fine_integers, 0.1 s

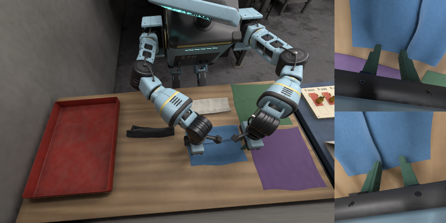R 642 -103 877, 0 -1 -100, 100 1 0, 34. L 643 126 878, 1 -1 -100, -100 -1 -1, 34. Base. Camera 863 -209 1597, -51 0 -86, 7 100 -4
64183,-10301,87696,22105,22217,-78,3377,64328,12595,87817,-22302,22102,-182,3382,0,0,0

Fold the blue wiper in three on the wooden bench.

65213,-10274,88340,22112,22207,-77,3377,65288,12555,88495,-22298,22099,-159,3382,0,-7,0
